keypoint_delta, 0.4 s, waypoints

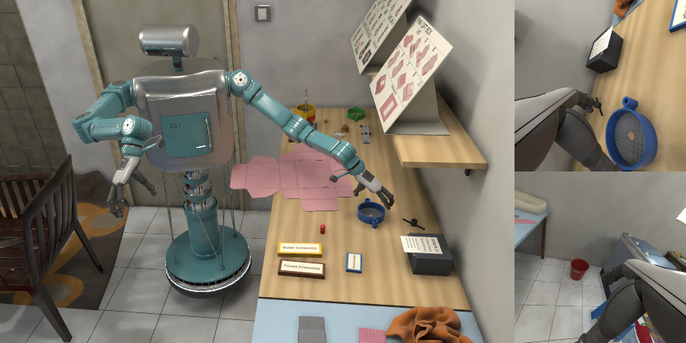R -386 694 965, 23 95 -19, -59 -2 -81, 96, tips 15 -17 120, 21 110 123, 4 111 122. L 385 911 1228, 21 95 23, -78 2 63, 96, tips 15 18 119, 21 -112 121, 4 -112 122. Base. Camera 988, -2 53 85, 100 5 0

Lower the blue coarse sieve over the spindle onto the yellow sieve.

R500500500t500500500i500501498m500500500 L499549499499502498501500500t500500500i500501500m500501500 B500500500
